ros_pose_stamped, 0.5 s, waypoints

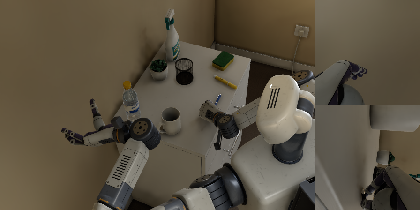R 564 -70 10, 55 -57 -61, 76 65 8, 0, tips 12 38 125, 15 59 127, 6 44 74, -10 40 66, -21 39 60. L 414 470 466, 97 24 4, 20 -88 43, 96, tips 15 12 123, 21 -106 124, 4 -106 125, -13 -107 122, -28 -104 102. Base. Camera -370 485 1360, 61 -20 -76, -42 -90 -9
right_pose: {position: {x: 0.5637, y: -0.0701, z: 0.0104}, orientation: {x: 0.393, y: 0.806, z: -0.152, w: 0.416}}
right_gripper: {position: 0.0000}
right_thumb: {thumb_x: 0.0121, thumb_y: 0.0381, thumb_z: 0.1251}
right_index: {index_x: 0.0154, index_y: 0.0586, index_z: 0.1272}
right_middle: {middle_x: 0.0061, middle_y: 0.0435, middle_z: 0.0742}
right_ring: {ring_x: -0.0098, ring_y: 0.0403, ring_z: 0.0662}
right_little: {little_x: -0.0215, little_y: 0.0394, little_z: 0.0596}
left_pose: {position: {x: 0.4142, y: 0.4704, z: 0.4659}, orientation: {x: 0.653, y: 0.232, z: 0.718, w: 0.071}}
left_gripper: {position: 0.0960}
left_thumb: {thumb_x: 0.0150, thumb_y: 0.0120, thumb_z: 0.1231}
left_index: {index_x: 0.0211, index_y: -0.1056, index_z: 0.1242}
left_middle: {middle_x: 0.0040, middle_y: -0.1062, middle_z: 0.1253}
left_ring: {ring_x: -0.0126, ring_y: -0.1069, ring_z: 0.1215}
left_little: {little_x: -0.0281, little_y: -0.1044, little_z: 0.1022}
base: {forward: 0.0000, left: 0.0000, turn_left: 0.000}

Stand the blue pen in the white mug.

right_pose: {position: {x: 0.5628, y: -0.0725, z: 0.0279}, orientation: {x: 0.392, y: 0.808, z: -0.157, w: 0.411}}
right_thumb: {thumb_x: 0.0152, thumb_y: 0.0440, thumb_z: 0.1230}
right_index: {index_x: 0.0174, index_y: 0.0471, index_z: 0.1243}
right_middle: {middle_x: 0.0061, middle_y: 0.0436, middle_z: 0.0686}
right_ring: {ring_x: -0.0098, ring_y: 0.0404, ring_z: 0.0616}
right_little: {little_x: -0.0207, little_y: 0.0405, little_z: 0.0552}
left_pose: {position: {x: 0.4154, y: 0.4700, z: 0.4657}, orientation: {x: 0.653, y: 0.232, z: 0.717, w: 0.071}}
base: {forward: -0.0002, left: -0.0002, turn_left: 0.001}
